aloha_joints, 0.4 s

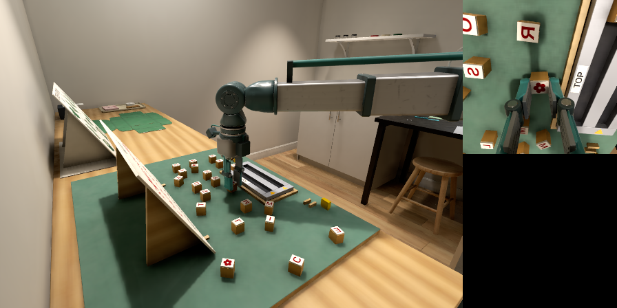R joints 45 87 131 156 0 -87 35, 574 -532 47, 0 0 -100, -99 -16 0, 21. Torso joints 641. Base. Camera 899 -44 370, -51 -77 -38, -83 55 -1
[0.793, 1.522, 0.131, 0.156, -0.001, -1.524, 0.616, 0.22, 0.641, 0.000, 0.000, 0.000]

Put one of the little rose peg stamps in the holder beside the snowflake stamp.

[0.897, 1.556, 0.132, 0.156, 0.000, -1.557, 0.646, 0.13, 0.641, 0.000, 0.000, 0.000]
